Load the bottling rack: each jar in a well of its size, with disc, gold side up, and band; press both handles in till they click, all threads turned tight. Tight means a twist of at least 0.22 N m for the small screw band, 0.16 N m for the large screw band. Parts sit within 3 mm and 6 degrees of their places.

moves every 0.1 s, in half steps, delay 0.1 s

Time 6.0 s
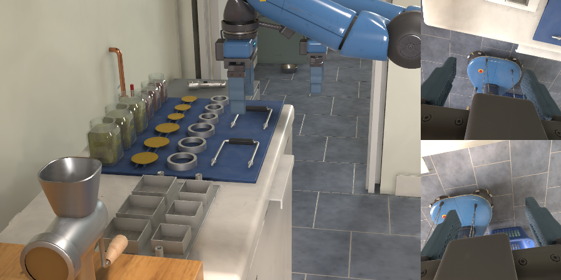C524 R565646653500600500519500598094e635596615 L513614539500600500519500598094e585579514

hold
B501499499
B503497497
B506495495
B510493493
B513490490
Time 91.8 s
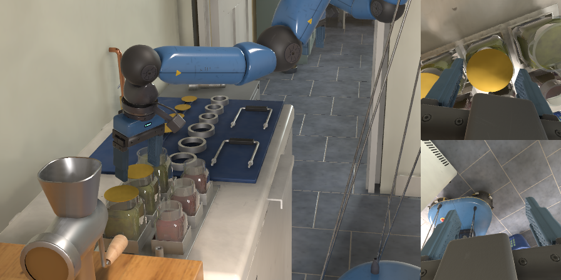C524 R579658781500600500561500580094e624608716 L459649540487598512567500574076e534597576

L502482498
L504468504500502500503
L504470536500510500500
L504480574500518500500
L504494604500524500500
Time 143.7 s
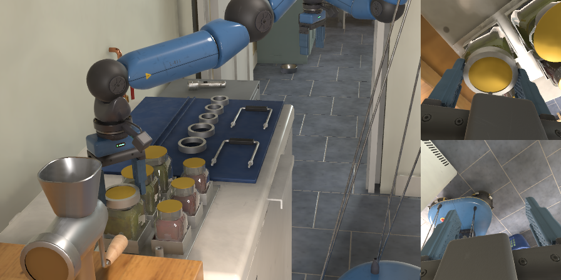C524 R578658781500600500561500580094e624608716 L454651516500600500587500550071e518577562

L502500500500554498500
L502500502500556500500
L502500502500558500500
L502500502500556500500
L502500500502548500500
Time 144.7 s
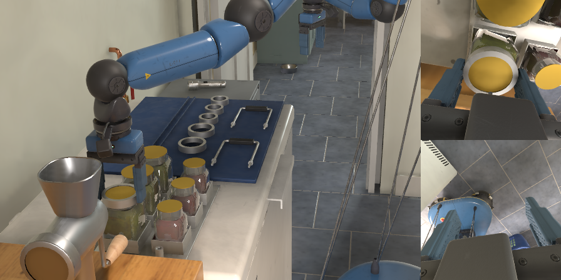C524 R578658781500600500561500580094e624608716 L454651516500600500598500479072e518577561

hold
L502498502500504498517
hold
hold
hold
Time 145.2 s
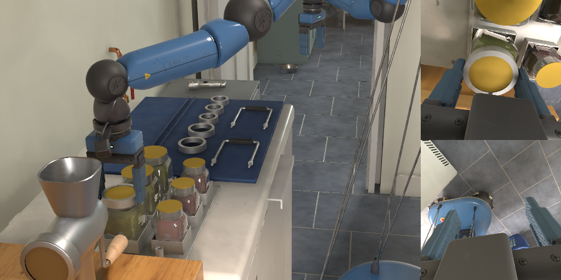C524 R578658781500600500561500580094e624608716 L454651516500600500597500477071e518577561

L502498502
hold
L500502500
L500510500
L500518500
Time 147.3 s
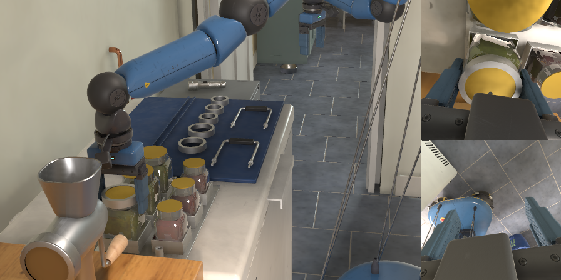C524 R578658781500600500561500580094e624608716 L454657516500600500597499476076e516574560

L502498500500480500500
hold
hold
hold
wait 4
L500498498500500500513
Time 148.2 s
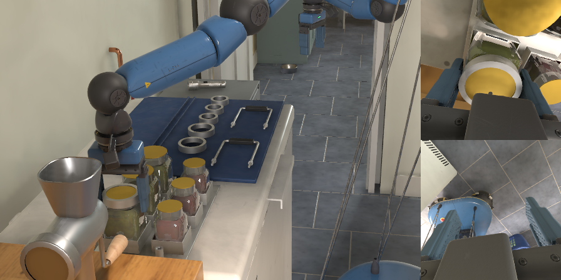C524 R578658781500600500561500580094e624608716 L454657516501600500599499490076e516574560

hold
L502498500
hold
hold
L500498500
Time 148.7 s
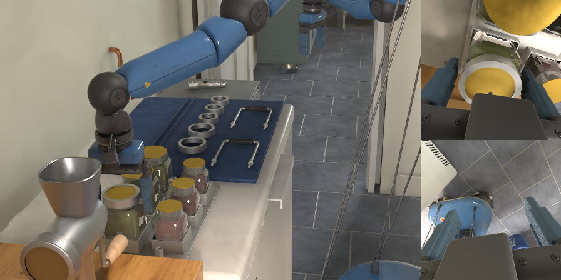C524 R578658781500600500561500580094e624608716 L454657516501600500599499490089e516574560

hold
hold
hold
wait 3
L502502500
hold
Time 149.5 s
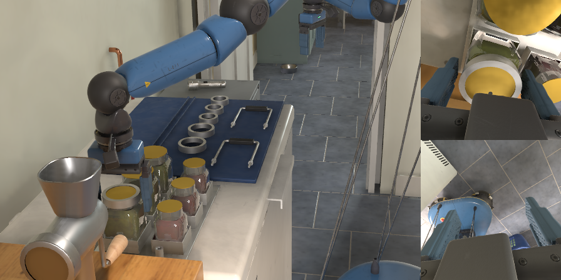C524 R579658781500600500561500580094e624608716 L454657516501600500599499490089e516573560

L500500500
hold
L500496500
L500482500
L500468502500498500496
L502452508500494502500
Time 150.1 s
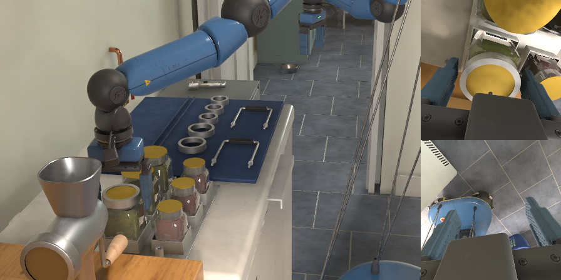C524 R578658781500600500561500580094e624608716 L454654516501600500600499490089e516575560

L505444522500488502500
L511458555500472500500
L519476585498456500500
L526488604498448500500
L530494614498444500500
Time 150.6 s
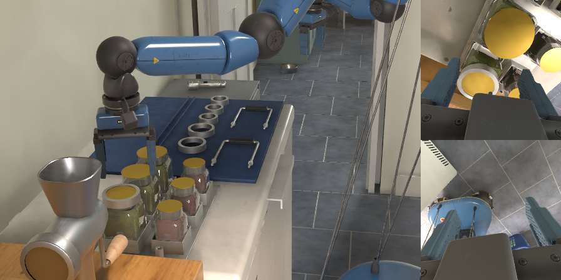C524 R579658781500600500561500580094e624608716 L457644530499600498599501516085e524589571

L531500618496444502500
L531504618496444504500
L531506618496446504500
L532506616494446506500
L530510616494444508500
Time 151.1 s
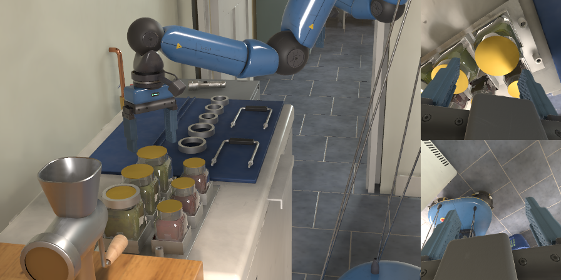C524 R579658781500600500561500580094e624608716 L466644563498600492577507563085e539604590

L530514618496444508500
L532522616502446504500
L532528616506446502500
L532534614510446501500
L532538614512446501500
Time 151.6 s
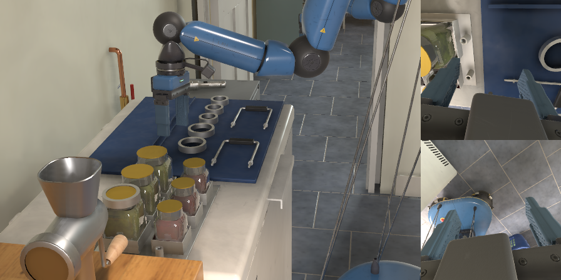C524 R579658781500600500561500580094e624608716 L474649595497599490534510594085e552610602

L530540608512446501500
L527540600512448499500
L522532577512458499500
L513522549508472500500
L505512524504484500500
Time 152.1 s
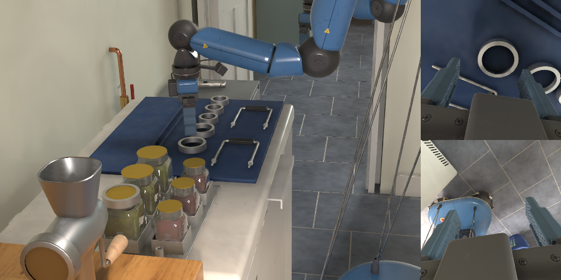C524 R579658781500600500561500580094e624608716 L482659620500600499489501599085e559612607

hold
L500500500502500500500
hold
L500502500
L500510500
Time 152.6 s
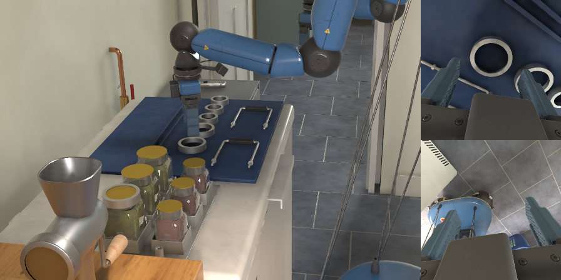C524 R578658781500600500561500580094e624608716 L482660622500600500484500599085e560612607

L500522500
L500534500
L500540500
L500538500
L500530500
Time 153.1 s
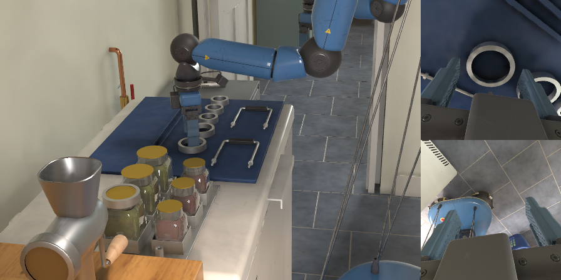C524 R579658781500600500561500580094e624608716 L482668622500600500484500599085e560612607

L500520500
L500510500500500500475
L500506500
hold
hold
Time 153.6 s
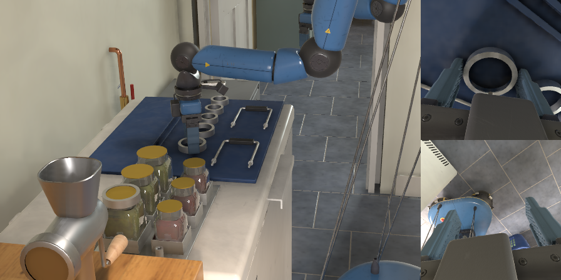C524 R579658781500600500561500580094e624608716 L482673622500600500484500599072e560612607

hold
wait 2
L502484500
L500468496500494502500
L495456478498470502500
L488450457496444502500
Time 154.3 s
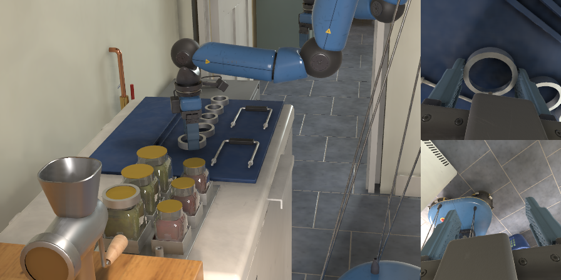C524 R578658781500600500561500580094e624608716 L482669622500600500483500598071e561612607

L481452439496424502500
L478458427496414504500
L476460421496412504500
L476460421496412506500
L478460419496410506500
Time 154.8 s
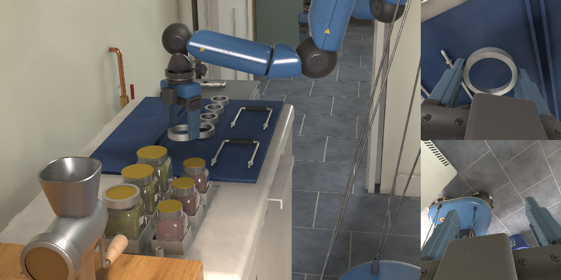C524 R579658781500600500561500580094e624608716 L477656605498600496422501563071e556611604

L478458419496410506500
L478460419496410508500
L478464419498410508500
L477472417500410506500
L477480415500410506500
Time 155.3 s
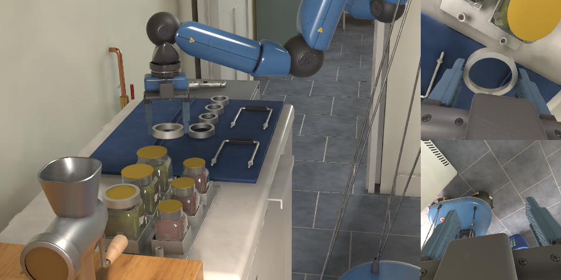C524 R579658781500600500561500580094e624608716 L470646582498600491402496480071e548609599

L479488415502412504500
L479492415506412504500
L477494415506410504500
L477498417506410504500
L478502419506412504500
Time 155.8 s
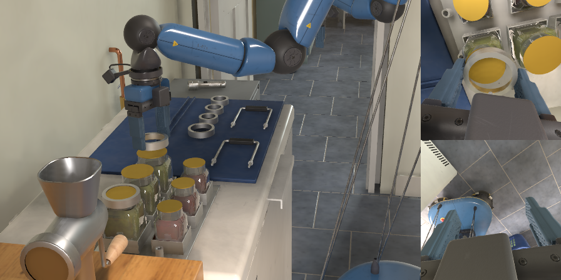C524 R578658781500600500561500580094e624608716 L464642558501600494453495412071e536602588

L480504425506416504500
L485506443504432502500
L490506463502452502500
L495504482500474502500
hold
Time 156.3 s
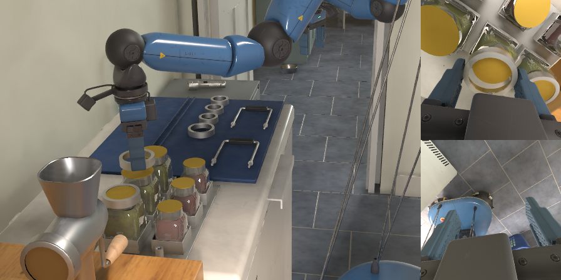C524 R578658781500600500561500580094e624608716 L459644540500600500521500402071e529595578

hold
hold
hold
L500510500
L502520500
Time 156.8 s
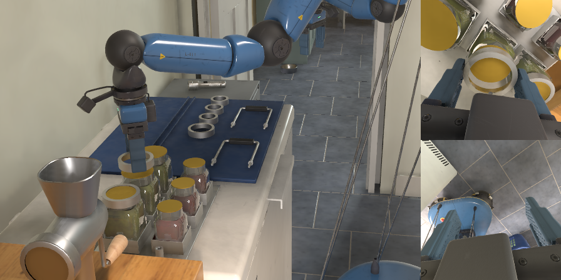C524 R579658781500600500561500580094e624608716 L459644540500600500525500403071e529595577

L502524502
L500520500500506500500
L500514500500532500500
L500506500500560500500
L500502500500584500500
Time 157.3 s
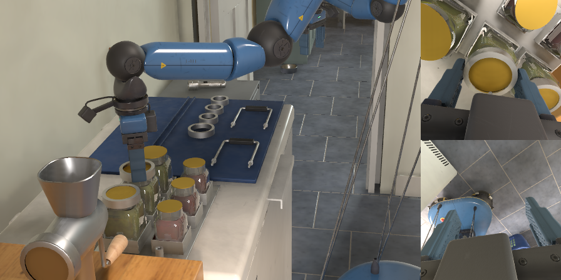C524 R578658781500600500561500580094e624608716 L459649540500600500514500401071e529595578

L500504500500600500500
L500504500500604500500
L500504500500604500500
L500502500500604500500
L500502500500604500500
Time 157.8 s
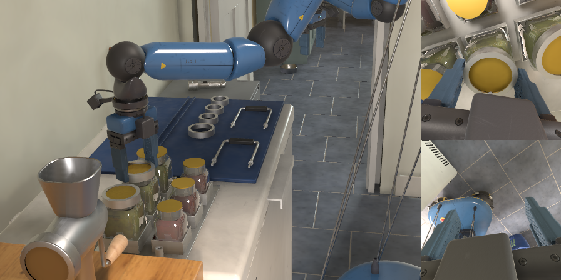C524 R579658781500600500561500580094e624608716 L459650540500600500429500429071e529595578

L502502500500606500500
L502502500500604500500
L502504500500604500500
L500504500500604500500
L500504500500604500500
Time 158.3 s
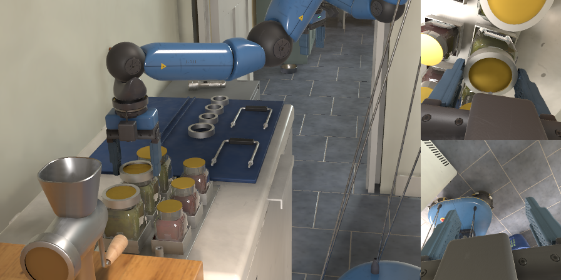C524 R579658781500600500561500580094e624608716 L459650540500600500403500522071e529595578

L502504502500606500500
L502504502500606500500
L502504500500604500500
L502502500500604500500
L502502500500604500500
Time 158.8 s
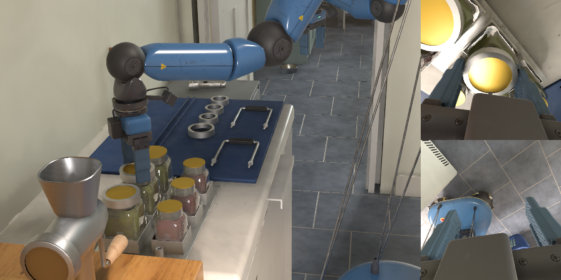C524 R578658781500600500561500580094e624608716 L459650540500600500468500595071e529595578

L500502500500604500500
L502502500500606500500
L502504500500604500500
L500504500500604500500
L500504500500606500500
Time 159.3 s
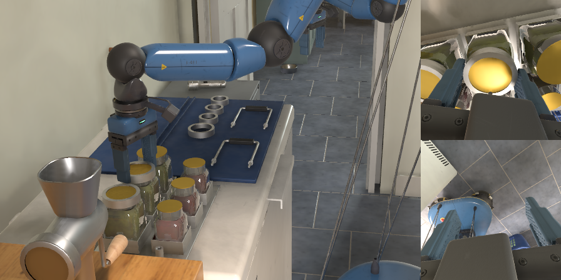C524 R579658781500600500561500580094e624608716 L459650540500600500563500578071e529595578

L500504500500606500500
L500504500500604500500
L500502500498604500500
L500502500498604500500
L500502500500602500500
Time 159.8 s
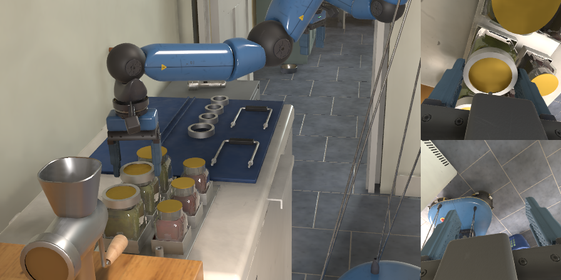C524 R579658781500600500561500580094e624608716 L459650540500600500599500487071e529595578

L500502500500586500500
L500502500500564500500
L500502500500536500500
L500502500500512500500
hold
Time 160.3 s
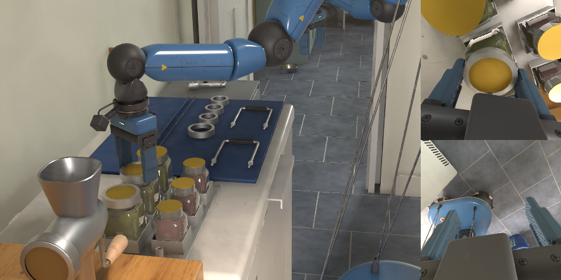C524 R579658781500600500561500580094e624608716 L459650540500600500568500426071e529595578

hold
L500502500500500500510
hold
hold
L500502500500498500500
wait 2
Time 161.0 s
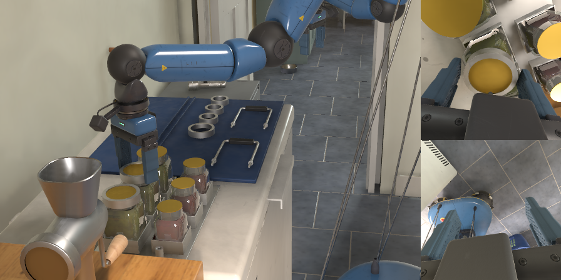C524 R579658781500600500561500580094e624608716 L459651540500600500567500426081e529596578

L500498500500486500500
L500498500500462500500
L500500500500438500500
L500500500500416500500
L500498500500404500500
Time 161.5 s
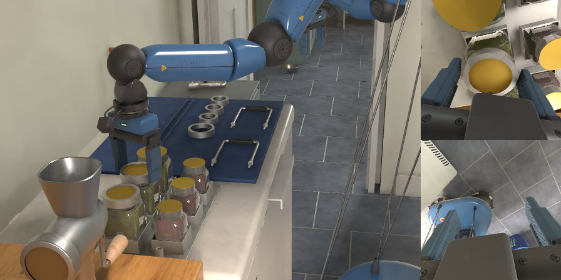C524 R579658781500600500561500580094e624608716 L459651540500600500585500447081e529595578

L500498500500400500500
L500500500500398500500
L500500500500398500500
L500498500500400500500
L500498500500400500500
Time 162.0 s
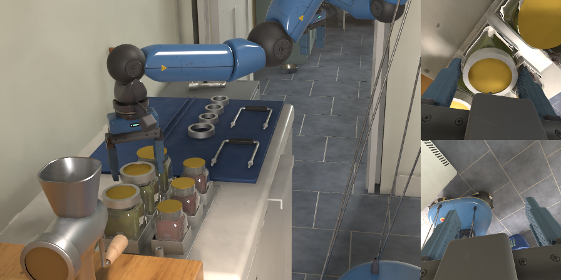C524 R579658781500600500561500580094e624608716 L459651540500600500592500539081e529595578

L500498500500400500500
L500498500500400500500
L500500500500400500500
L500500498500398500500
L500498498500398500500
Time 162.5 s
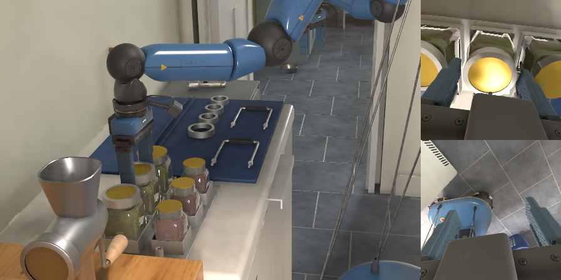C524 R579658781500600500561500580094e624608716 L459651540500600500519500598081e529595578

L500498500500400500500
L500498500500400500500
L500498500500400500500
L502500500500410502500
L502500500500426502500
